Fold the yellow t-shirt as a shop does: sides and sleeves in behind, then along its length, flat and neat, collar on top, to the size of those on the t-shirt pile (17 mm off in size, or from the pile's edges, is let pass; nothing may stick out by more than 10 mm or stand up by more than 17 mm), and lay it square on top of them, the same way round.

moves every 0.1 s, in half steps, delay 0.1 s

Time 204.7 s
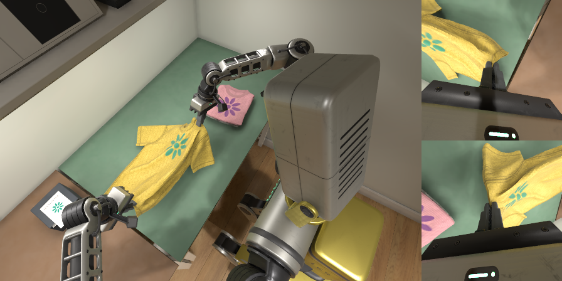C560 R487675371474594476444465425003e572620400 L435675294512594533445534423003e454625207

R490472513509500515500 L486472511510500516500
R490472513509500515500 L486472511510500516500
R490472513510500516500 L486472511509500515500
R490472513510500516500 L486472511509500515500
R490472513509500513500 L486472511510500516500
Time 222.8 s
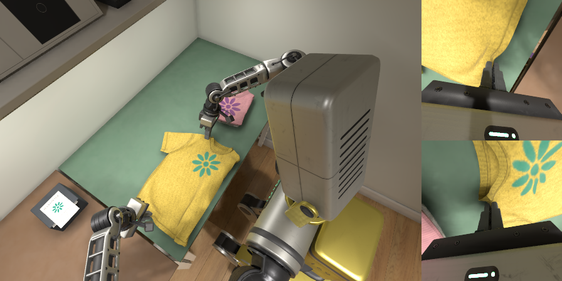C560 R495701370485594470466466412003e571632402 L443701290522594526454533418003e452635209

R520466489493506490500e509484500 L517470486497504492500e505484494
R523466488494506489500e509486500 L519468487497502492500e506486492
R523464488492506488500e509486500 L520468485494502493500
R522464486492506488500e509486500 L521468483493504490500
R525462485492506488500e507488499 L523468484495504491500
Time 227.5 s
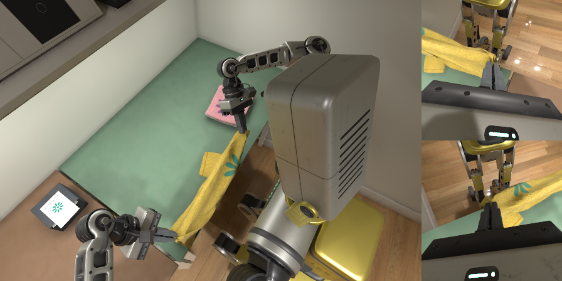C560 R528660350527576441431472433003e583619401 L474665268566575498465528410003e458628199

R507502499491500485500 L502500495491500487500
hold
L501500498499500497500
R500500500500500500500
R500500500 L500500500
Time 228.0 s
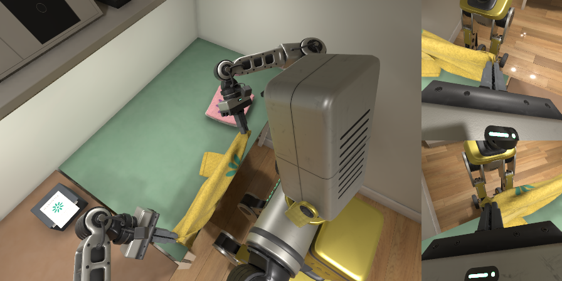C560 R529660350533570437429475434003e581621401 L474665267571570494467526409003e456628201

hold
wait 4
R506502496 L503502497
R512504492e513494500 L509504495
R518504489 L512506492
R521504488 L513506491
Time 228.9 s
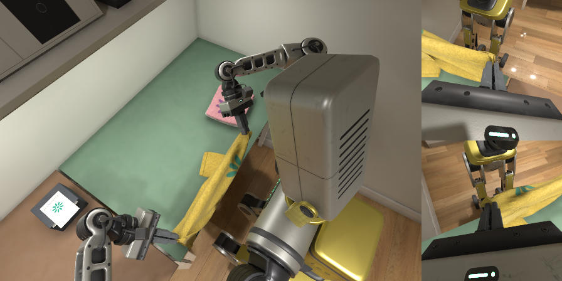C560 R531661349533570437429474434003e583620401 L475666267571570494467526409003e457629200

R521506488 L513506491
R521506488 L513506491
R518506489 L512506492
R514506493 L510506493
R505512498 L503510499
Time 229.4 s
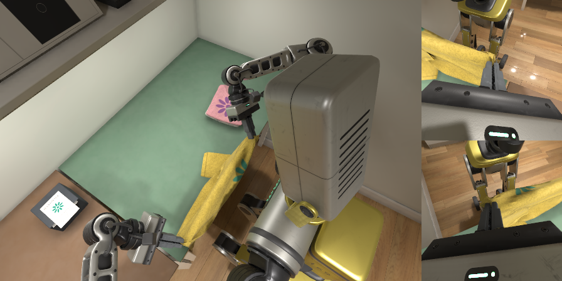C560 R536662346533570437429474434003e587622401 L479668264571570494467526409003e458630198

R497518503 L497516503
R489522506 L491518505
R488524508 L489518506
R487524509 L489518506
R484524510 L488520508e495492511
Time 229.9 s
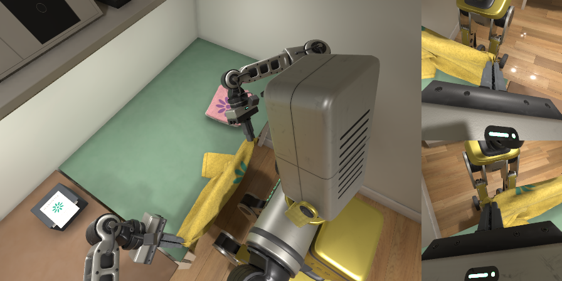C560 R534668347534570437429475434003e585624402 L477672265571570494467526409003e457631199

R482524511e483502499 L487520509e492492514
R482524511 L484518510e492500514
R481524513 L482520511
R478526514 L481520513
R477524516 L481520513
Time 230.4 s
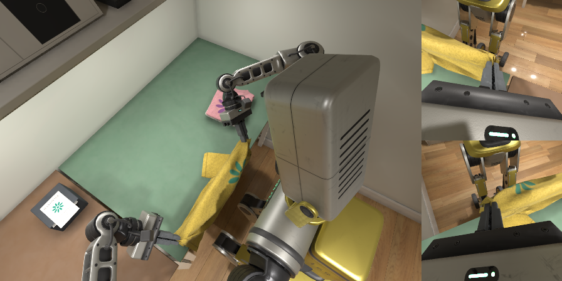C560 R529674350534570437429475434003e580625402 L473677268571570494467526409003e455631203

R475524515 L479520512
R475524517 L478520514
R475524517 L477520516
R475524517 L477520516
R475524517 L476520513
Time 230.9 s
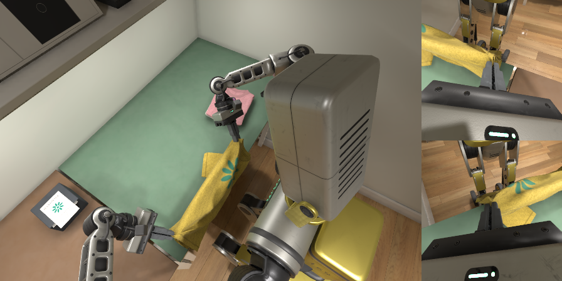C560 R523681354534570437429474434003e573628402 L467683272571570494467526409003e452632209

R473524516 L476520513
R475524517 L475520515
R475522517e472504494 L475520515
R475522517502498501500 L477518516
R475520517504498500500 L477518516501500503500
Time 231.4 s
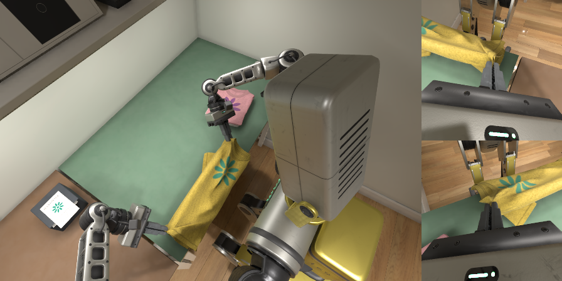C560 R516687359534570437429475434003e566630400 L461688276571570494467526409003e450634215

R477518516504498500500 L478516514e493496525
R485510509 L485510509e496498514
R495504502 Le499502502
hold
hold
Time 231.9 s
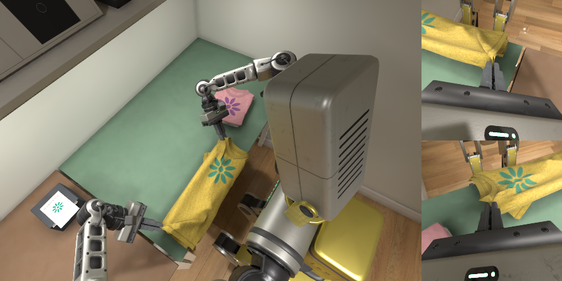C560 R512690362534571439430476433003e562631399 L457691278571571494467526409003e449634218

hold
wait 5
L500502500
hold
hold
hold
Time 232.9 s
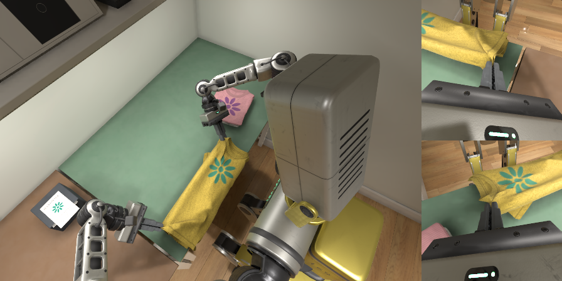C560 R512690362534571439430476433003e562631399 L457691278571571494467526409003e449634218

R493504506503498499500 L494500504
R487506509 L487502509
R482510511503498499500 L482506511
R481512513504498500500 L481508513
R478512514 L480508515
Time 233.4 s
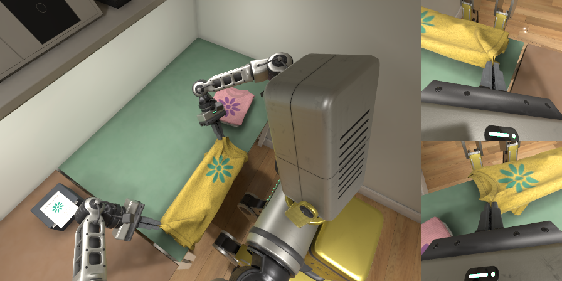C560 R508692364536572441431478431003e558632398 L454692281571570494467526409003e448635222

R477514516504498502500 L478510514501500503500
R478516514504496502500 L479512512
R478514514505496502500 L479514512501500503500
R478514514505498502500 L479514512500500504500
R481514513505498502500 L482514511502500505500
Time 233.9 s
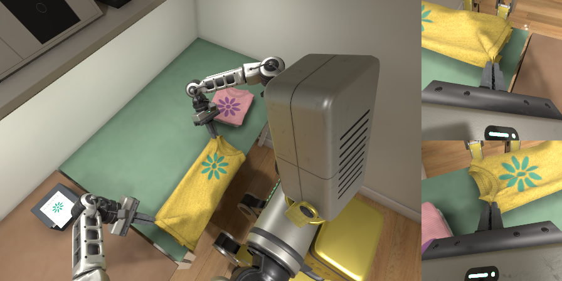C560 R502696368536575445433479428003e552635395 L448695284569572495466526409003e447637228

R484512510505498502500 L484512510502500505500e498498514
R485510509505498502500 L488510508502502505500e499494511
R490506507504500502500 L493508506
hold
L500500500
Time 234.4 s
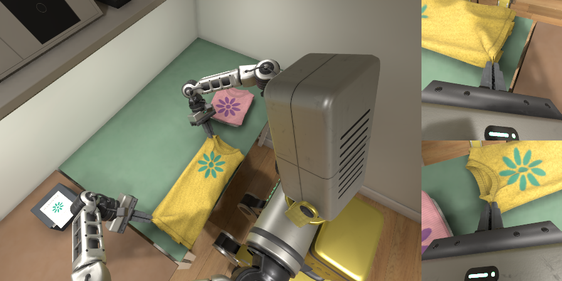C560 R499698370536577448434481427003e549635394 L445698286567574495465526410003e446636231

hold
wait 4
R499504502 L497504501499500502500
R497508501502498501500 L496508505
R495510502504498502500 L493510506499502502500
R492510503 L493512506500502504500
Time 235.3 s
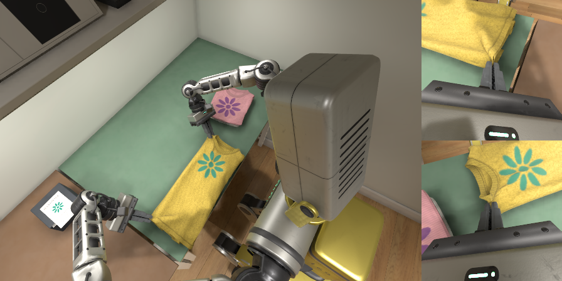C560 R499699370535578449435481426003e548636393 L445699287566575494464525410003e446637232

R492512503504498502500 L492512507
R494512504 L492512507500500504500
R494510504504500500500 L493512506
R495508502 L494510504499502502500
R497504501502500501500 L497506503499502502500
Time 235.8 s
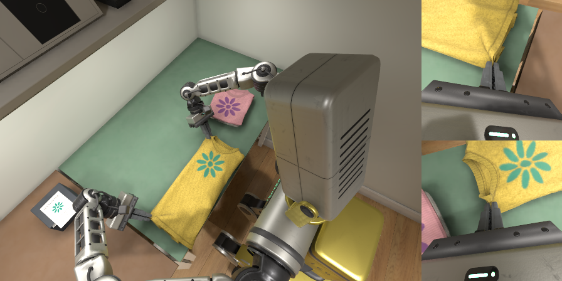C560 R497702371535580451436483425003e546637392 L443702288563577494462524411003e446638234

hold
L500500500
hold
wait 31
R501500503500500500510 L497500497500500500510
R504500506500498500518 L494500493500500500517
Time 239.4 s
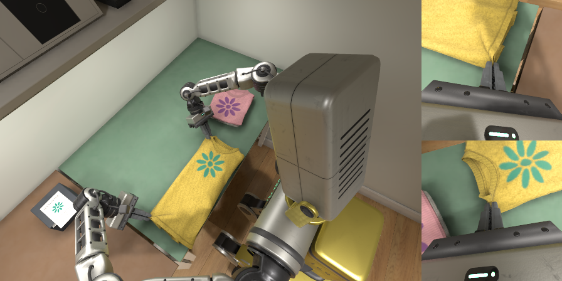C560 R497702371535580451436483425003e546637392 L443702289563577493462524411003e446638235

R505502509 L493502490
R505502509500500500506 L495502491500500500506
R507502510 L493500490
R507500510 L493500490
R507498510 L493498490
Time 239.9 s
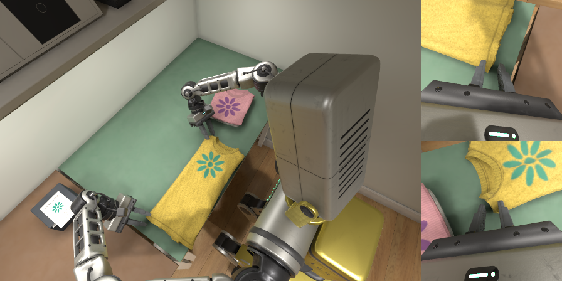C560 R498703373535580452436483425027e548637393 L441703286563578493462524411026e446638233

R507496510502500501500 L493498490
R507496510 L492496488501500503500
R508494512501500503500 L491494485503500503500
R509494513501500503500 L491494485
R509494513501500503500 L491496487501500503500
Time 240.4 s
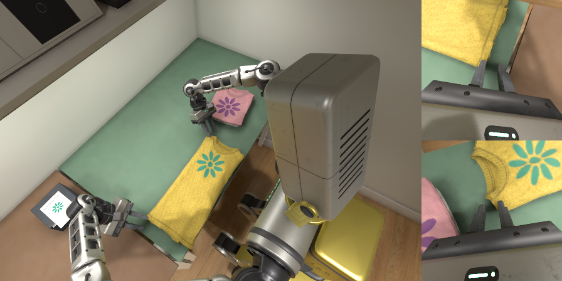C560 R500701376534581452436483425027e551636395 L439702283562579495461524411026e446638230

R508496512501500503500e509488504 L492496490
R507494510503500503500 L493494490501500503503
R507480508506500505500 L493480492503502508500
R506466505509498509504 L492464494505502513500
R507456503512498512500 L491458496503504517500e505468480
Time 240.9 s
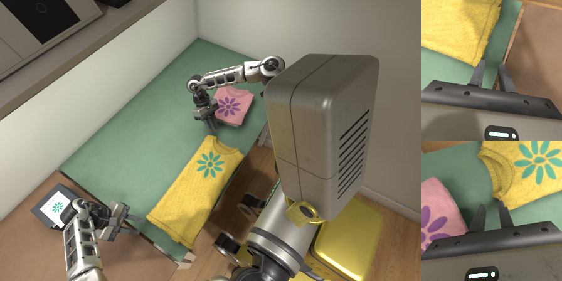C560 R502698379531584455437483424027e555631397 L437698280558581495459524412029e447635226

R507458503513498510500 L492460498501502516500e505468485
R506472496510504507500 L498472505499496511500
R504488486506510501500 L502486510497490507503
R505494480507514499500 L506494516495488506500
R506494478506516501500 L507494519493486506500
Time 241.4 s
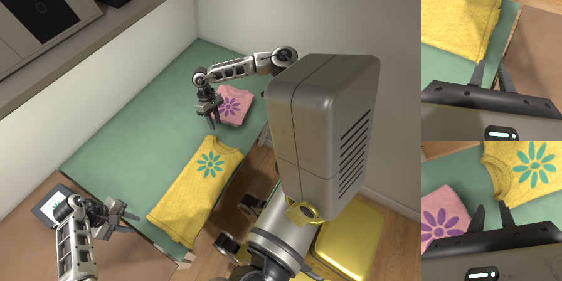C560 R504691377525589463435486425031e561625398 L436691281548588497460519410032e448630223

R508492477506520501500 L508492521493482506500
R509492476509522500503 L509492524493480506500
R509490471509522500500 L509490524492480507500
R509490471509522500500 L509490524491478509500
R510490469511524501500 L511490525491478509500
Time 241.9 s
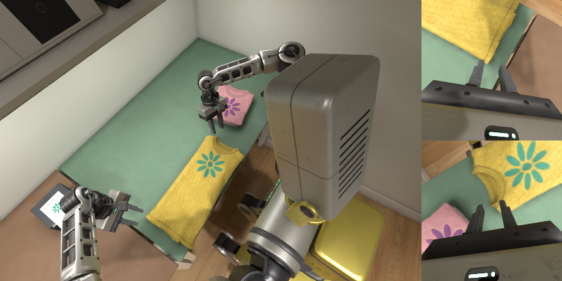C560 R506688370517592466422492438034e567622399 L438689287543590498475510404032e448627225

R510490469511524501500 L510490527491478509503
R511488467511526501500e513474495 L510488527491476509500
R511488467511526501500 L509488528491474509500
R511488466512526499500 L511488529491474509500
R511488467512528499503 L511488529490474508500e502478519
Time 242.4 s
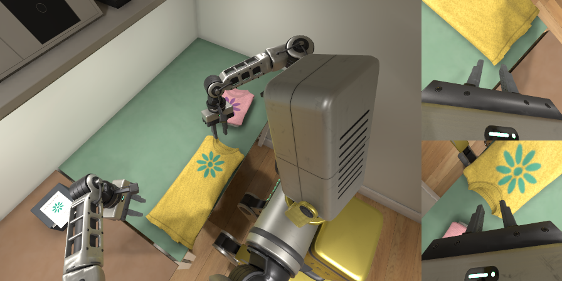C560 R509686363510595472411496455034e570617398 L441686294536593499495501400035e448624228

R511488466511528501500 L512488527490474508500e503474523
R511488466513528501500 L512488527489476510503
R511488466513528501500 L512486527491476511500
R511488467511526501500 L511488529491474509500
R512488468512526499500 L510488527491476509500
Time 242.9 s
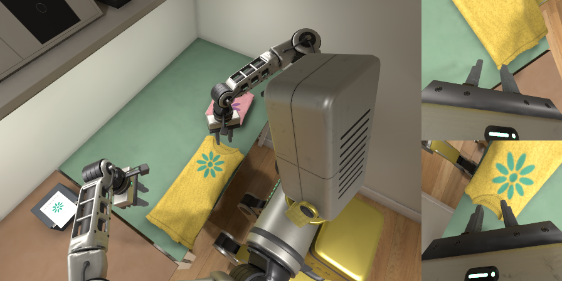C560 R512682353503598482402500482037e571608395 L444682302527596498521492403038e449618235

R511490470512526499503 L510488527490476508500
R511490470509524500500 L509488524491478509500
R511490472509524500500 L509490524492478507500
R510490474509522500500e488466477 L510490522492480507500
R510490474509520500500 L508490521492480507503
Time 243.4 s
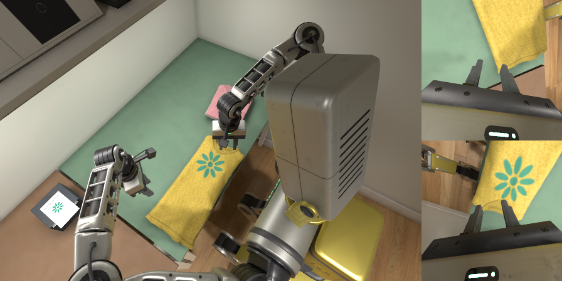C560 R515679345501600492400501505040e568600390 L447679309520598494543486411038e450613243

R509490476508520502500 L509490519492482507500
R507492479508518502500 L508492517493484506500
R507494481506516501500 L507494514495486506500
R507494484504512500500 L505494513496488505500
R504496491503506499500
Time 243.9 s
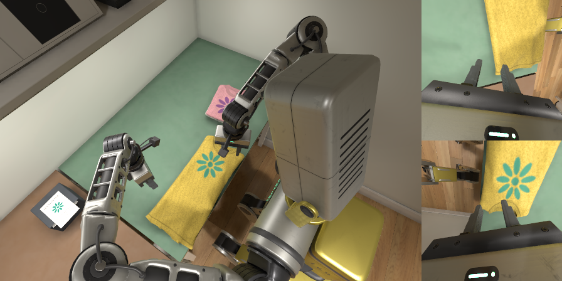C560 R517677339500600499402500521040e565594385 L449677313515599491557484419041e452610249

L501498503500498500500
hold
hold
R496508489501504503500 L509508509499496502500
R489516480502508505500 L518518517497492501500
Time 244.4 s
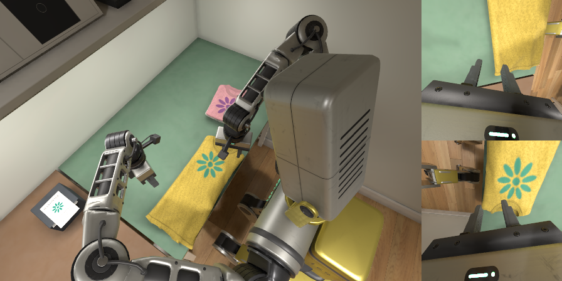C560 R517677338500600500403500523040e565593384 L449677314515598491558484420041e452610249

R486524472502512505500 L525524522498490499500
R484526468502514505500 L528528526498488499500e506502529
R482530463503514508500 L533530528497486501500
R481532460503514508500e449486453 L534532531497484501500
R482532459503516508500 L536534532497484501500
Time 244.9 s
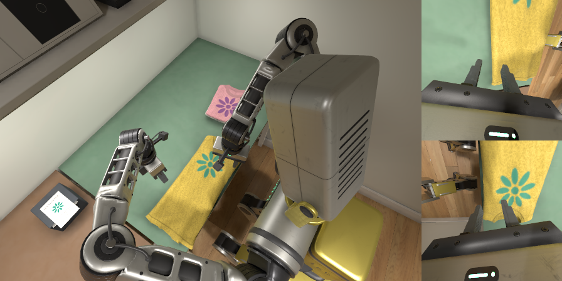C560 R513684329494600503406493534040e552591375 L457684321515598490567482428041e454612258

R479532460505516509500 L536534532497484501500
R479534460502516510500 L538534533497484501500
R481532460502516510500 L536534532497486501500
R482530463503514508500 L533532528497486501500
R483528466503512508500 L530528527497486501500
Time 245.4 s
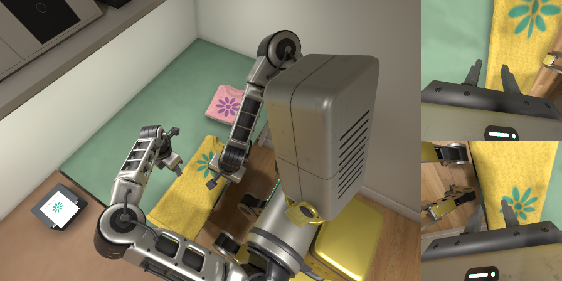C560 R508693319487599508413485547040e538589359 L467693330516598489577481439041e456615268

R485524471501512507500 L525524522498488499500
R488520477502510505500 L522522519500492500500
R493516486501506503500 L512518512500496500500
R498514495 L503516503500498500500
R500516500 L500516500
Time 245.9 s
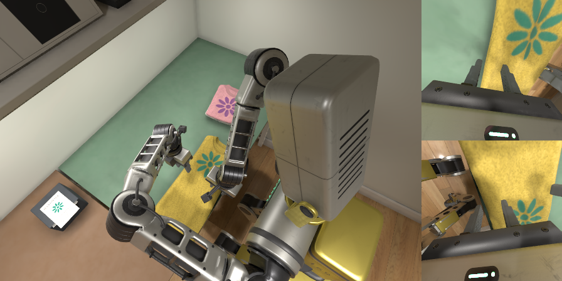C560 R505698312484598511418480554040e532591351 L472699334516598489582480446041e458618273

R500518500 L501518498
R500520500 L500520500
R502520501 L500520500
R500518500 L500518500
R500514500 L500514500
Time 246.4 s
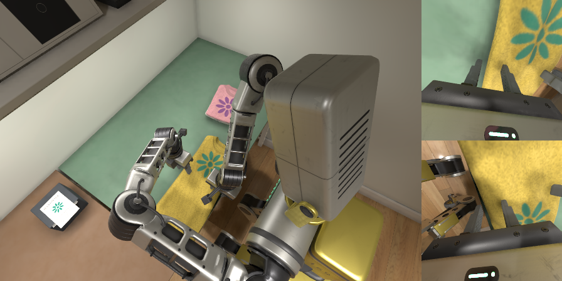C560 R505704312484598511418480554040e529594349 L472704334516598489582480446041e457621274

R500508500e494510504 L500508500
hold
hold
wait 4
R499500502
hold
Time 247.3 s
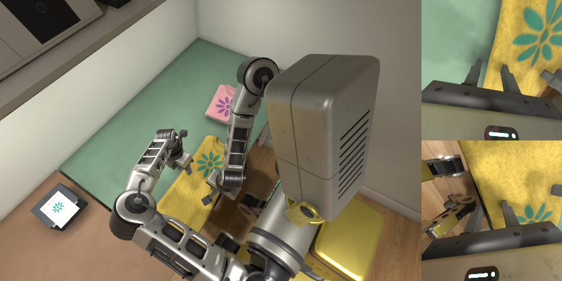C560 R505705313483598511418480554040e528595350 L472705334516598489582481446040e457622274

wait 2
R497500501502500501497 L501502498499500497496
R495500502503500503493 L503502499497500497492
R495498502502500505500e498500499 L505504498495500496500
R497500503502500505496e498504505 L505502498496500494496
R497500503502500505500e497504501 L506502496496500494500
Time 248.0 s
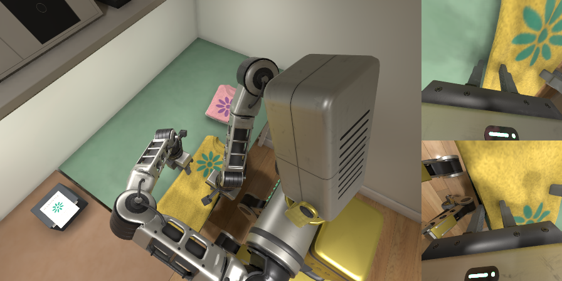C560 R504705313481597512419477554029e528595350 L472705334518598487582478447029e457623275

R497500501505500504495e499500493 L506502496496500494496
R497500501506500507500e496502494 L506502496495500491500
R497502503506500507497 L506502496495500491495
R497502503505500509500e493510501 L506502496495500491500
R497502503507500510496 L506502496493502490496
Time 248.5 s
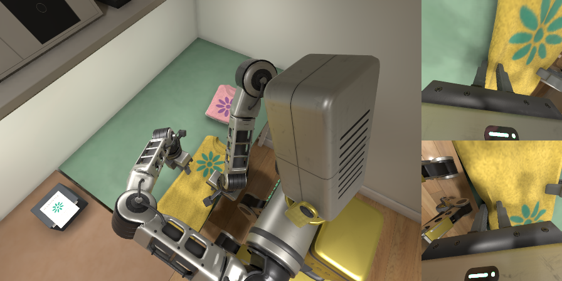C560 R503705314475596516420470553021e527597348 L473705333524596484580471448021e457625276

R497502503507500510500e492512498 L506502496492500488500
R496502505508500510496e490514498 L505502498492500488496
R494502504507500510500e490514502 L505504498492500490500
R495502502503500508496e491514505 L503504497494500493497
R494504504e493518510 L506504496
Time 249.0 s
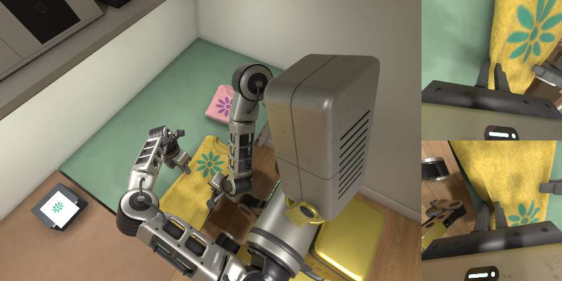C560 R502705314467592522423460550009e525600349 L474705333533592478577460450010e458629278

R496502505502500501497e495516515 L504504495499500497497
R494504504 L504506495
R497504503500500500503 L503504497500500500500
hold
hold
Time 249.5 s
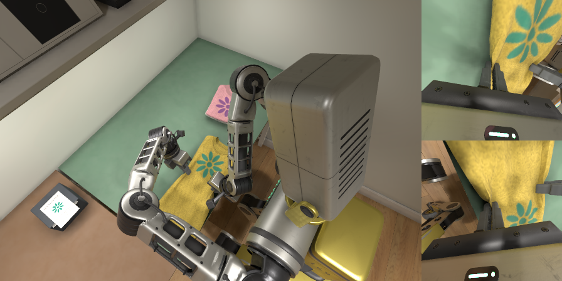C560 R501705315466591522424459550006e524602351 L475705332534591478576459450006e458629277

hold
R497504501500500500495 L503504499500500500490
hold
hold
hold
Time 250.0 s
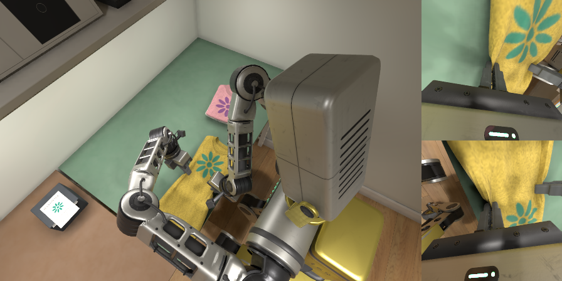C560 R501705315465591523424459550004e524602351 L476705332534591478576459450004e457629277

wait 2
R504492502501500498500 L498494504501500498500
R508480502502500496500 L498482505503500497500
R510472502504500495500 L498472510505500498500
R509470504506500496500 L499468511505500498500
R510468507506500496500 L500466513505500498500
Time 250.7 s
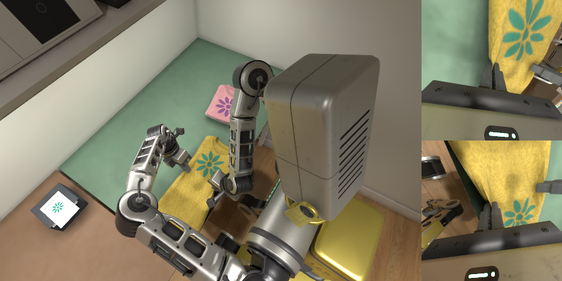C560 R503700316468591525423459549004e527598351 L475700334536591480575459449004e457627276

R511466509504500495500 L502466514506500496500e503480497
R511466514504500495500 L506466516506500496500
R512466517507500494500 L509466519508500497500
R513466519509500495500 L510466522508500497500
R515466520509500495500 L511464525508500497500
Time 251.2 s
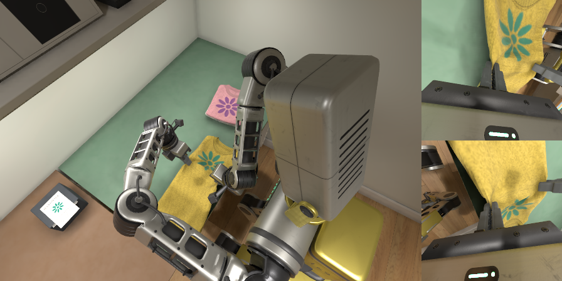C560 R506691320471591531422459547004e533592354 L477691338539591486574460446004e458623276

R516466523507500494500 L514464528508500497500
R517466525507500494500e533476515 L515464529510500498500
R518466528507500494500e535476516 L514466528510500498500
R518466528507500494500e536478518 L514466528510498498500
R518466528507500494500 L515464529508498497500
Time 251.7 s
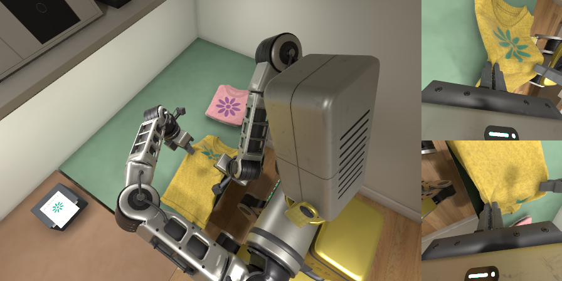C560 R510682327475590537420460544004e542586359 L481682346541591493573463443004e460620278

R516466527507500494500 L515466529508500497500
R516466527506500496500 L515466529510500498500
R516468527506500496500 L514468528509498500500
R516468527506500496500 L514468528507498499500
R516470527506500496500 L514470528507498499500
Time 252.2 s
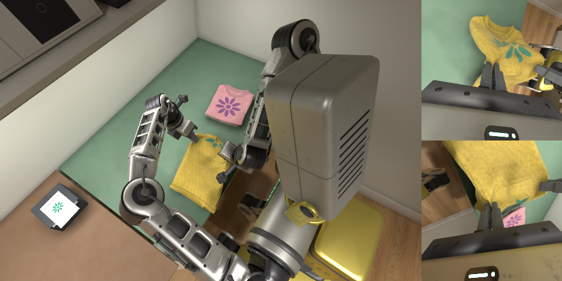C560 R514672334478588542418460542004e552582364 L486673353543590500573465441004e463617281

R516472527506498496500 L514470528507498499500
R516472527506498496500 L514470528507498499500
R516472527504500495500 L513474526507498499500
R515474525504500495500 L511476525506498501500
R513476524 L511476525506498501500
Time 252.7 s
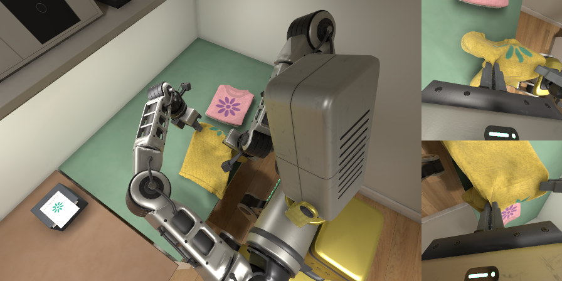C560 R519665341481587546416461539004e561581370 L489665360544590506574468441004e467615285

R512480521503500497500 L509478524506498501500
R512482521503498497500 L510480522506498501500
R510484518503498497500 L510484518
R507490510e515494500 L506490511
Re505494494 L500496504502500501500
